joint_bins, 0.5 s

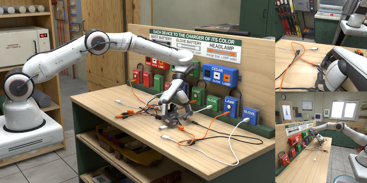R joints 19 59 53 -63 116 149, 627 -348 18, 8 -47 -88, -96 20 -19, 11, tips 24 43 155, 25 90 157, 9 62 105, -14 57 94, -30 56 85. Torso joints 517. Base. Camera -276 -1300 570, 55 78 -30, 81 -58 -2

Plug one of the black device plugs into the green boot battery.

128 134 128 132 121 134 20 128 128 128 128 128 128 128 128 128 128 128 128 128 128 128 128 128 128 128
